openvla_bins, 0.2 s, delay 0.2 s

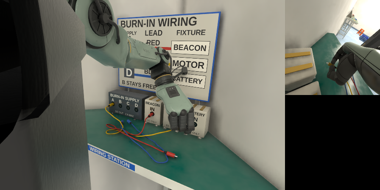R 134 122 594, 15 93 34, 25 29 -92, 0, tips 23 39 128, 25 62 131, 9 54 76, -14 52 67. Base. Camera 327, 2 -96 -28

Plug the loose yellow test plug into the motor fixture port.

113 127 133 133 84 122 0 129 132 126 128 125 125 128 128 128 128 128 128 128 128 128
